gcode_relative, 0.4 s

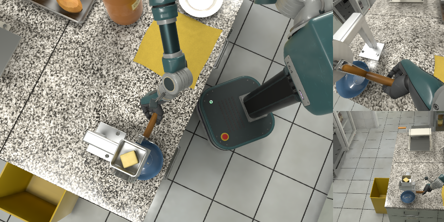R 484 -49 980, 15 65 -74, 64 -63 -43, 6, tips 15 29 124, 16 55 124, 7 45 61, -10 43 56, -22 42 51. Camera 481 68 2055, -5 -12 -99, -94 35 0

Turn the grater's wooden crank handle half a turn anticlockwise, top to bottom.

G91 G1 X0.7 Y-0.5 Z-0.4 A0.0 B0.0 C0.0 S0.0
